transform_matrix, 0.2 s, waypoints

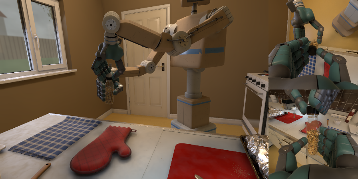R 680 55 1058, 31 90 -29, 95 -30 8, 37, tips 0 -33 180, 43 30 184, 14 30 184, -14 30 184, -43 30 184. L 682 109 1163, -2 -48 -88, -76 58 -30, 27, tips 0 25 178, 43 -28 183, 14 -28 183, -14 -28 183, -43 -28 183. Camera 889 921 1259, -38 -90 -22, -92 40 -5
right matrix: 0.017 0.950 0.311 0.680 0.302 -0.302 0.904 0.055 0.953 0.079 -0.292 1.058; gripper: 0.037; thumb: 0.000 -0.033 0.180; index: 0.043 0.030 0.184; middle: 0.014 0.030 0.184; ring: -0.014 0.030 0.184; little: -0.043 0.030 0.184
left matrix: -0.655 -0.756 -0.024 0.682 -0.656 0.583 -0.480 0.109 0.376 -0.299 -0.877 1.163; gripper: 0.027; thumb: 0.000 0.025 0.178; index: 0.043 -0.028 0.183; middle: 0.014 -0.028 0.183; ring: -0.014 -0.028 0.183; little: -0.043 -0.028 0.183

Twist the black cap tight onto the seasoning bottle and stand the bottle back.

right matrix: 0.017 0.950 0.311 0.681 0.302 -0.302 0.904 0.055 0.953 0.079 -0.292 1.058; gripper: 0.022; thumb: 0.000 -0.008 0.172; index: 0.043 0.019 0.181; middle: 0.014 0.019 0.181; ring: -0.014 0.019 0.181; little: -0.043 0.019 0.181
left matrix: -0.662 -0.749 0.023 0.681 -0.708 0.615 -0.347 0.103 0.245 -0.246 -0.938 1.154; gripper: 0.012; thumb: 0.000 0.009 0.172; index: 0.043 -0.019 0.180; middle: 0.014 -0.019 0.180; ring: -0.014 -0.019 0.181; little: -0.043 -0.020 0.180
